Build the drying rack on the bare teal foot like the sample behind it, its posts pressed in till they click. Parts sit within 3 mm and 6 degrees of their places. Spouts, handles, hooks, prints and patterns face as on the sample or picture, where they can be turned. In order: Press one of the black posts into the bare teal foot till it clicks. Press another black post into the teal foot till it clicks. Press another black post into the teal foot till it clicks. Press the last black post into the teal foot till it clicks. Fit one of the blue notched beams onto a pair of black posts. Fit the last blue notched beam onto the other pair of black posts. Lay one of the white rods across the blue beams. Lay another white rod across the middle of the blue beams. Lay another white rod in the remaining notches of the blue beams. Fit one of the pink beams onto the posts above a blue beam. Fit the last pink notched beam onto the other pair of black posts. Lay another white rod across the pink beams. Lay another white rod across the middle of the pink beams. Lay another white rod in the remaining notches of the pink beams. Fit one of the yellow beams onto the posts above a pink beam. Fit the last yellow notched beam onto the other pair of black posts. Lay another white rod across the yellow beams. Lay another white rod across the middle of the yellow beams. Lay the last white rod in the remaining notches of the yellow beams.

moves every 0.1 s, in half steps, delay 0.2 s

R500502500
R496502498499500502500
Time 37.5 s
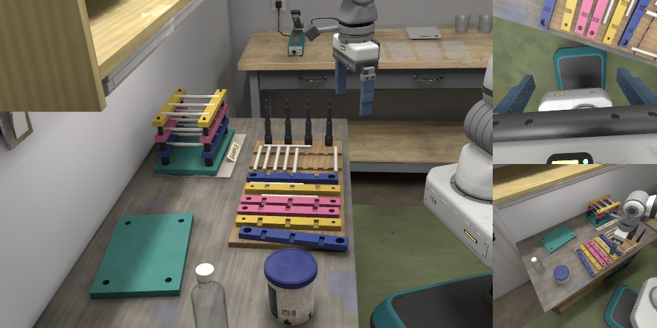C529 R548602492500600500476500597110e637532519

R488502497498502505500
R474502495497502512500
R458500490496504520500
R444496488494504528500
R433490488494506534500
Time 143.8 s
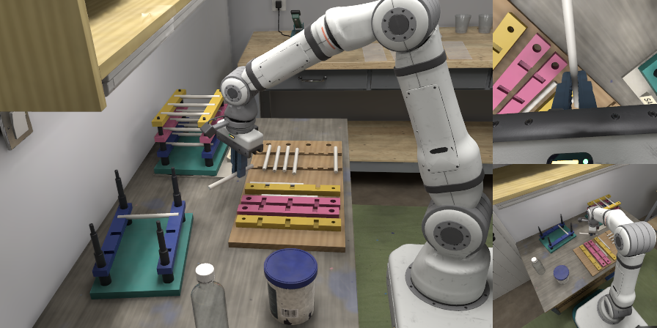C529 R484654512493599510437488577008e565555470

R447494417493538497500
R442496420493538497500
R438498422493538497500
R435500423492538499500
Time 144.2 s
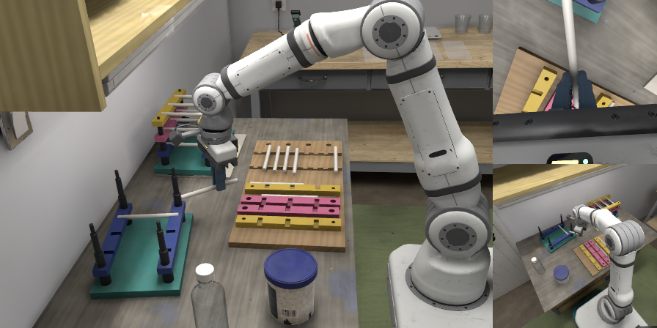C529 R473652495498600507460493591008e557557466

R434502427492538499500
R426506430494538499500
R422512435494534499500
R421518446496526500500
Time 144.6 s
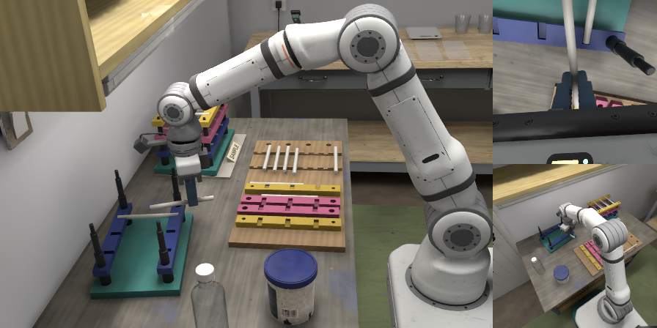C529 R459652479501600503487497599008e546563463

R429520462496516500500
R446520478497508501500
R467516490
R485508495
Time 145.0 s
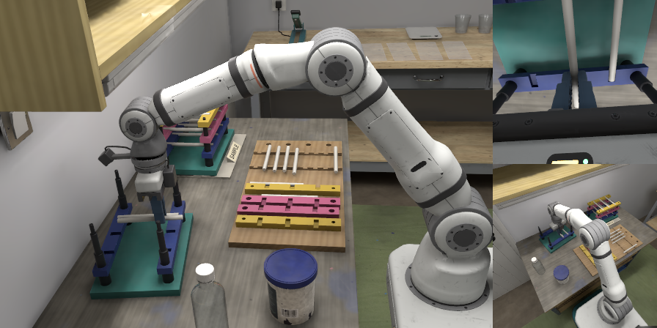C529 R445656471502600500500500600008e533571462

hold
hold
hold
hold
R499510502
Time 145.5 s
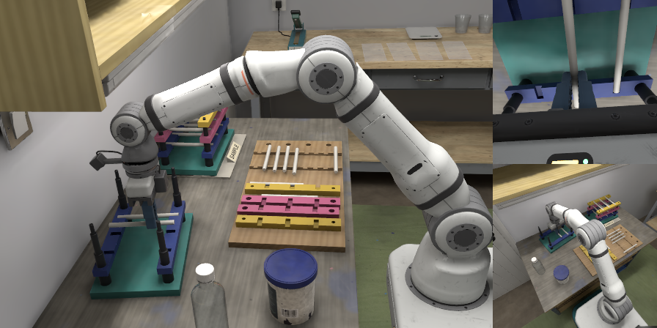C529 R442657470501600500500500600008e531572461

R497518501
R497526501
R500528500
R502526501
R500522500
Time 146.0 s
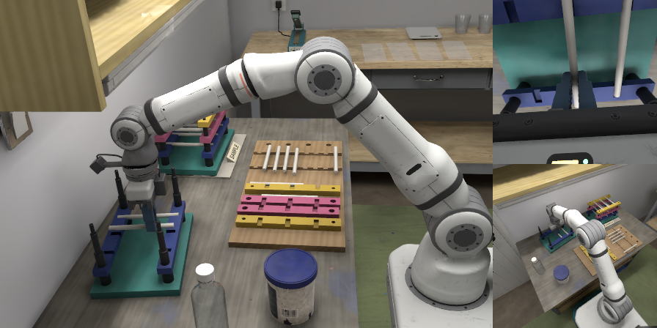C529 R442660470501600500500500600008e530573462

hold
hold
hold
R500504500500500500511
